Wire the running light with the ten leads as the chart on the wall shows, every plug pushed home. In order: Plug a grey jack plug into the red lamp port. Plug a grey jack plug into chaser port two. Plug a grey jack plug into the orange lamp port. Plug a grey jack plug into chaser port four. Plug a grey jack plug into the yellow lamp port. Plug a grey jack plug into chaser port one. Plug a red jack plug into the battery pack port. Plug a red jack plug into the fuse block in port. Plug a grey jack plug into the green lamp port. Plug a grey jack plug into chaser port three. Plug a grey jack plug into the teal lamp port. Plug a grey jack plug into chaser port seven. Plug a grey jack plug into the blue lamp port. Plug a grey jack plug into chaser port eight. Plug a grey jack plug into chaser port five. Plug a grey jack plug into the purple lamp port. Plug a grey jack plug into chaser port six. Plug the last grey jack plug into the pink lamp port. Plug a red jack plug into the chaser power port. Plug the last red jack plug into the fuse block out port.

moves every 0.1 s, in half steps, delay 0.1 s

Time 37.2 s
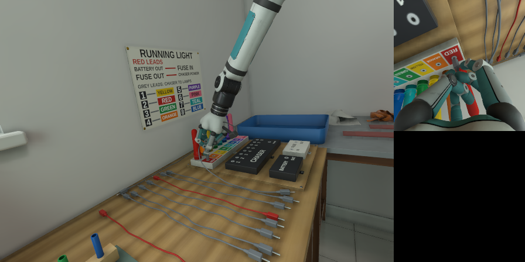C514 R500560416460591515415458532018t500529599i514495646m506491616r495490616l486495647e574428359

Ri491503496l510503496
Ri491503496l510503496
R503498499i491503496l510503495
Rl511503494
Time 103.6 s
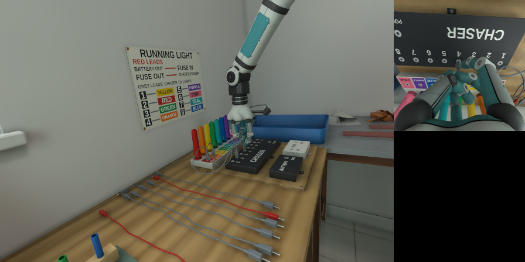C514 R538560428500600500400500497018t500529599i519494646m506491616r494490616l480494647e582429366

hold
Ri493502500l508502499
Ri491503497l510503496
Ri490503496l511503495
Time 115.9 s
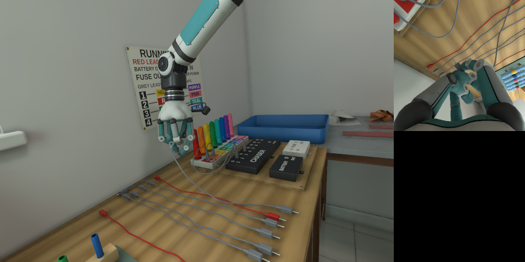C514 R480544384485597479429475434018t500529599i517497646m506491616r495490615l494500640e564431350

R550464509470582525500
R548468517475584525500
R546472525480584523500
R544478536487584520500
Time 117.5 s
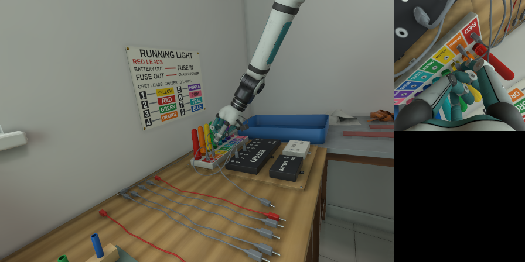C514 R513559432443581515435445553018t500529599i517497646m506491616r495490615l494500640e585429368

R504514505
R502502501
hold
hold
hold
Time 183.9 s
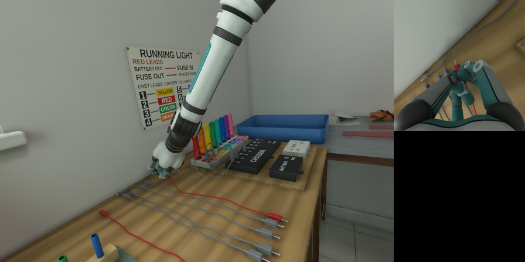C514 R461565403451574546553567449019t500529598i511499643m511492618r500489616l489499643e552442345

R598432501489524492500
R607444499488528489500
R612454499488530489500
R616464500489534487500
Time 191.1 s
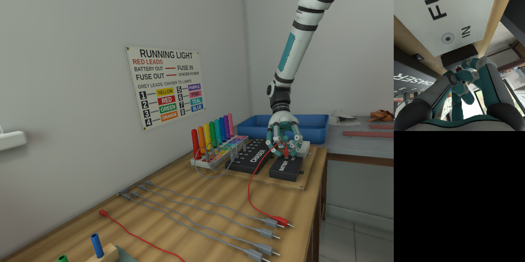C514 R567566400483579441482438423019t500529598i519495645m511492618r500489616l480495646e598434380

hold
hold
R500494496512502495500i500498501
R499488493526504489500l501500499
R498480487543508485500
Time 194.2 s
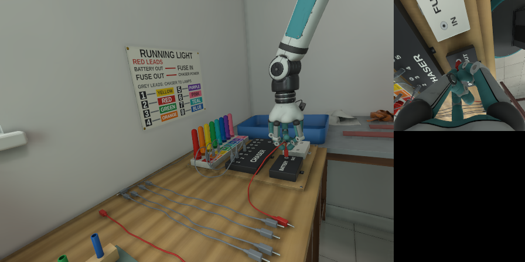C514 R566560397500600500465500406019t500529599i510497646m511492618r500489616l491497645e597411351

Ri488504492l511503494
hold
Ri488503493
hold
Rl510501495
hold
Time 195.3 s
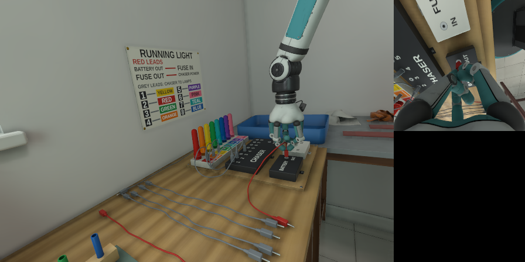C514 R567560397500600500465500406019t500529598i509499645m511492618r500489616l492500646e596411351

R505522498
R505524498
R506518497
R505520496
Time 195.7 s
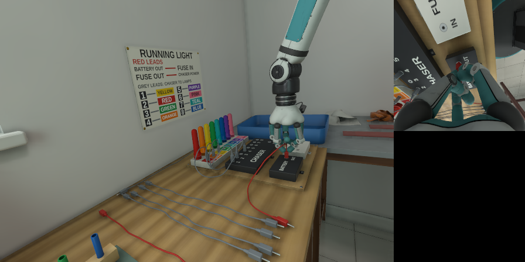C514 R567562398500600500465500406019t500529598i509500645m511492618r500489616l491501645e596412353

R504520497
hold
R505520498
hold
hold
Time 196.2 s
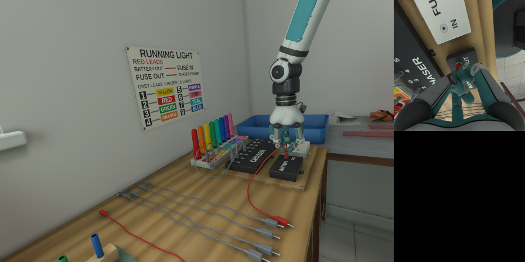C514 R567562398500600500465500406019t500529598i509500644m511492618r500489616l491501645e596412353

hold
R505514496
R505508496
R505504496
R504500497
R504500497
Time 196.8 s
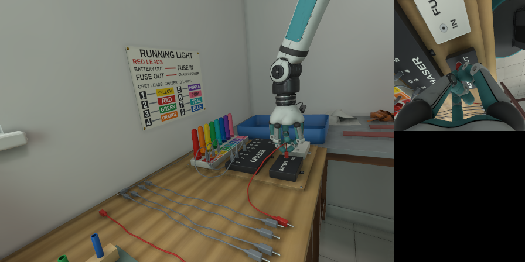C514 R567561398500600500465500406019t500529599i509499645m511492618r500489616l491500646e596412352

hold
Rl511500494
hold
Ri506498501l493498501
hold
Ri506498501
Ri507498500r509498488l494498500
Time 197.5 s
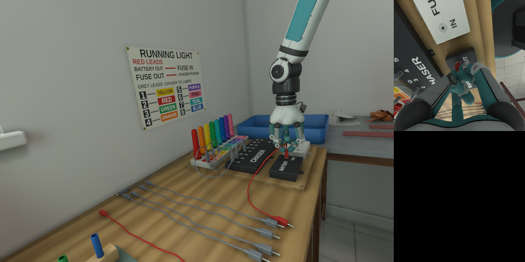C514 R567562397500600500465500406019t500529598i512497646m511492618r500489616l486499646e596412353

R503498499i506497500l494496500
hold
Ri503498501l498497501
hold
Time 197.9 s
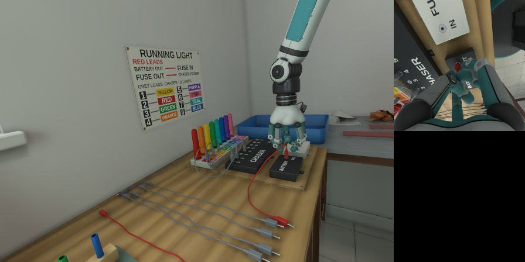C514 R568562397500600500465500406019t500529599i518495646m511492618r500489616l481496646e596412353

hold
hold
R499486497
R498470492500504500500
R490452472495520497500
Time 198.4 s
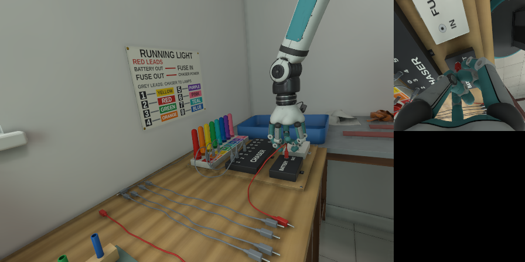C514 R567560397500600499465500406019t500529598i519494646m511492618r500489616l480494647e597411350

R481444451489540494500
R472450435487556491500
R466462425486566488500
R462476420485570482500
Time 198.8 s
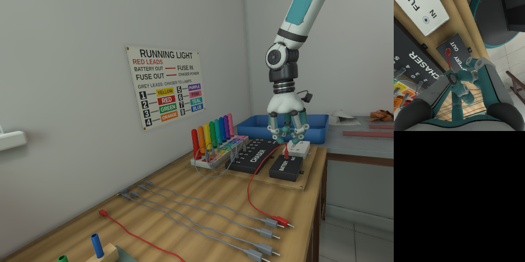C514 R564550388503600493442496419019t500529599i519494646m511492618r500489616l480494647e599407343

R461486417485572478500
R461494417487570474500
R462500415489570474500
R462508415491570470500
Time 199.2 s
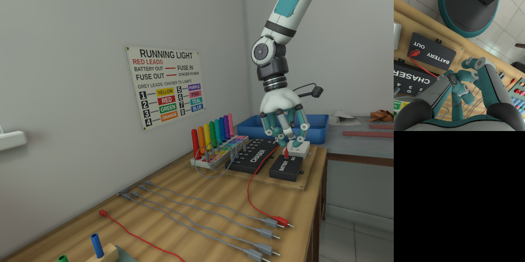C514 R555547370512597480409503459020t500529598i519494646m511492618r500489616l480494647e595407338

R463516418491568466500
R462524420493566462500
R462532423497564460500
R465542426501562457500
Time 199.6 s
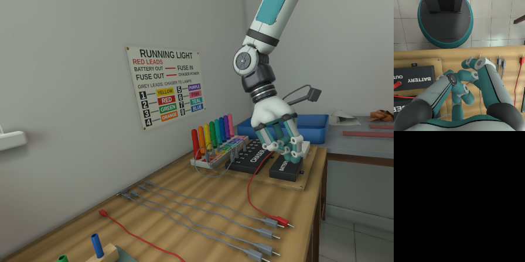C514 R546550350524591466405530512019t500529599i519494646m511492618r500489616l480494647e580413338

R467550432503560456500
R473562442505554457500
R479568455506546460500
R488564471504534468500
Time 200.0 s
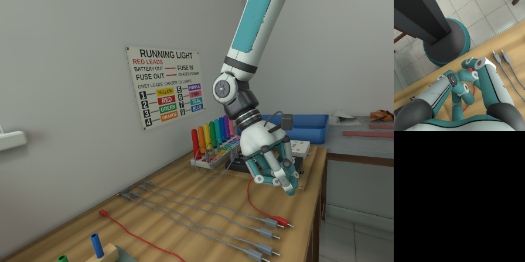C514 R540560337535583458429553546020t500529598i519494646m511492618r500489616l480494647e568422339

R494552485504522480500
R498532495503512490500
R501514498
hold
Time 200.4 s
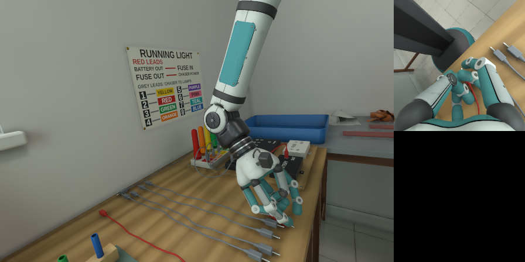C514 R538571333542578453449563559020t500529598i519494646m511492618r500489616l480494647e557434342

hold
R502500501500500500500
hold
hold
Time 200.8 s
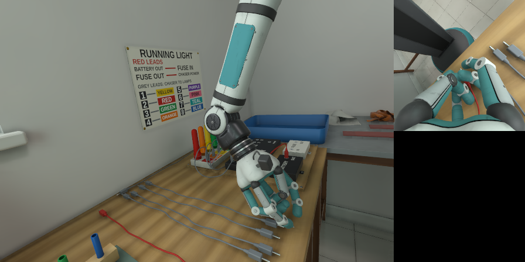C514 R538572333541578453449563559019t500529598i519494646m511492618r500489616l480494647e557434342

hold
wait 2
R504498502
hold
R504498502
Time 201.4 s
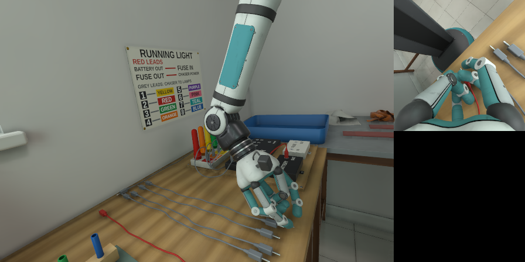C514 R538572333542578453449563559020t500529599i519494646m511492618r500489616l480494647e557434342

hold
hold
R504502502
R504508502497500501500
R502514501
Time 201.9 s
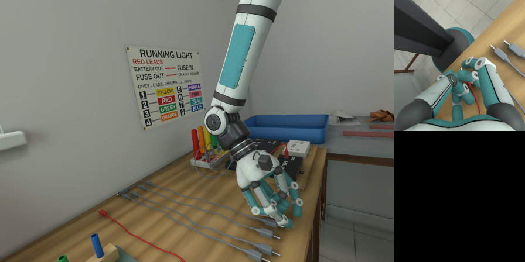C514 R538572333542578453449563559020t500529598i519494646m511492618r500489616l480494647e557434342

R501518503
R500514504
R496508507
R493504510
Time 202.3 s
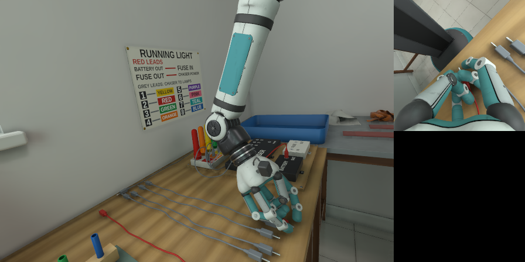C514 R538576334541577452449564558020t500529599i519494646m511492618r500489616l480494647e555437344

R491502513
R490500515l500500499
R492498514l500501499
R494498511i500500501l500502499
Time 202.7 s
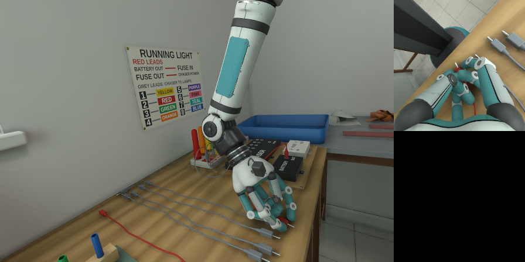C514 R535576336542577452449564558020t500529598i519494646m511492618r500489616l481493647e555439345

R496498507l500501500
hold
Ri500500499l500499501
Ri499501498
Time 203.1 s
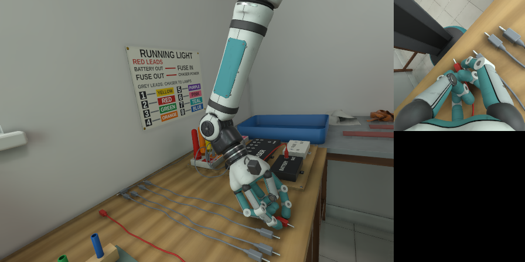C514 R534576338541577452449563558020t500529598i520493647m511492618r500489616l481494646e554439346

hold
Ri500501500l499500500
Ri501500501
Rt500499502i493502500l505502500
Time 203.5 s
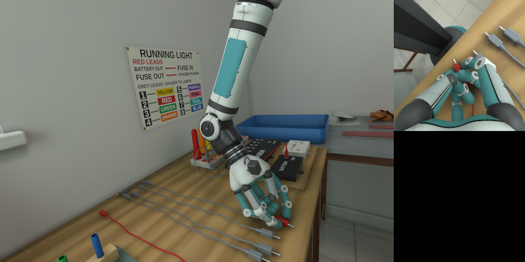C514 R534576338541577452449563558020t500529598i519494646m511492618r500489616l481493647e554439346

Ri487504494l512504494
Ri486504493l514505493
Ri490503493l511504493
Ri493502496l508502496
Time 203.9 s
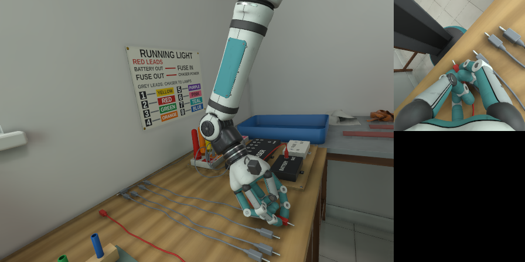C514 R535576338541577452449563558020t500529598i511497644m511492618r500489616l487496644e554439346

Rl508500496
Ri494501497
hold
hold
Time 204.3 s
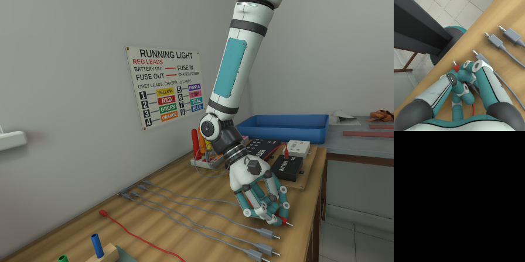C514 R535576338541577452449563558019t500529598i511497643m511492618r500489616l488497644e554439346

hold
R504486502501500503500
R507470504498498508500
R518448517495490522500
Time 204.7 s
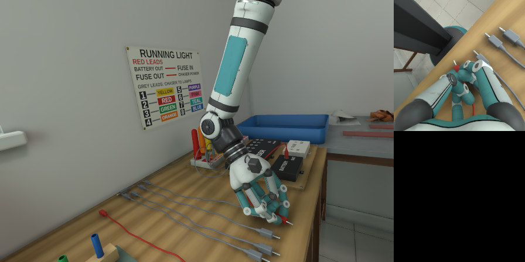C514 R535574338540578452448563558020t500529598i511498643m511492618r500489616l488497644e555438345

R533432532492482536500
R549430547490476547500
R557438558491472550500
R561448568496470550500
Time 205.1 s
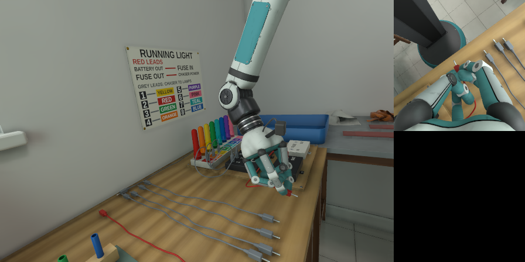C514 R542561346524584452425547546019t500529598i511498643m511492618r500489616l488497644e569424346

R563458573499468547500
R564466578501466544500
R563472580504464543500
R562478582507462542500
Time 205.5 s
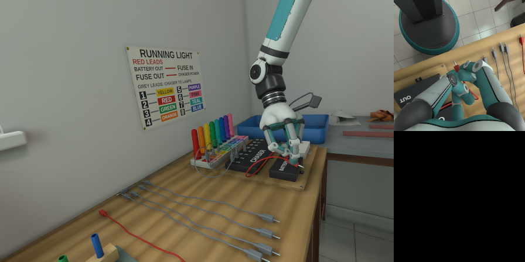C514 R556552364502589455403513522020t500529598i511498643m511492618r500489616l488497644e591412349

R561482585508462541500
R560486587508462539500
R559490589511462538500
R555496591514460537500
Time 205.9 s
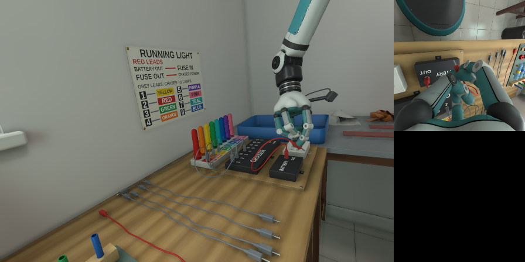C514 R568549383486590459402482494020t500529598i511498643m511492618r500489616l488497644e602411354

R550502591514458537500
R549508590516458538500
R545514588516458538500
R537522582517458536500
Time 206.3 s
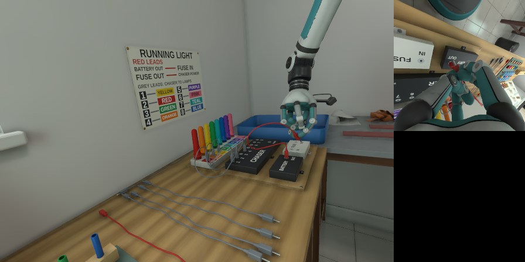C514 R577551400474589462414461466020t500529598i511498643m511492618r500489616l488497644e608414361

R529532573518462535500
R516538550516470529500
R506538526511478522500
R501526507
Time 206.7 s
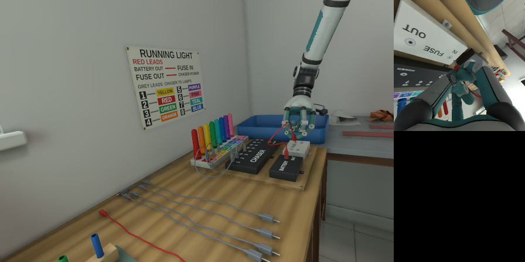C514 R582559414462585463439447441020t500529598i511498643m511492618r500489616l488497644e613425375

R498512499504498502500
R497502496
R500500496502500501500
hold
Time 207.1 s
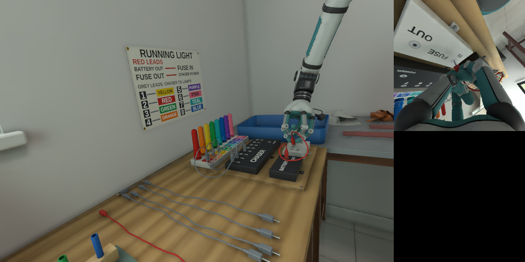C514 R581561415462585464440447440020t500529598i511498643m511492618r500489616l488497644e613426376

R501498498
hold
hold
hold
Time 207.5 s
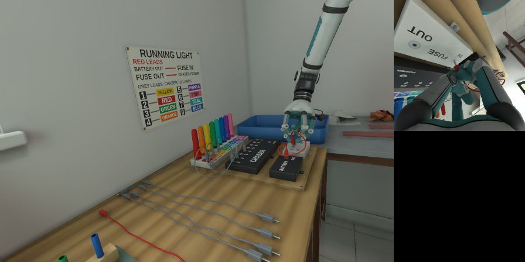C514 R581561415462585464441447439020t500529598i511498643m511492618r500489616l488497644e613426376

hold
R500498496
hold
hold
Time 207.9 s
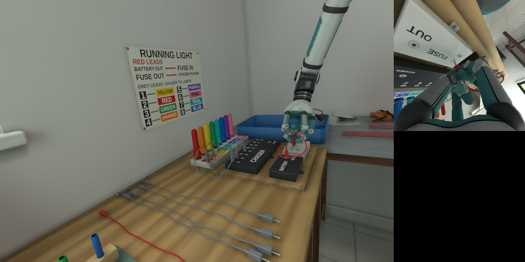C514 R581561414462585464441447439020t500529598i511498643m511492618r500489616l488497644e613426376

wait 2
R495500497500498500500
R490500497500496500500
R490502497
R493504496
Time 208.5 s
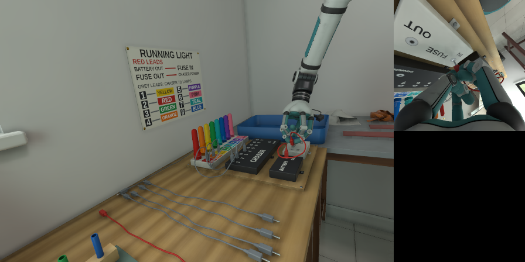C514 R580561414462585463442447438020t500529598i511498643m511492618r500489616l488497644e612427377

R493504496
R496502495
R496502495
R496504495501500503500
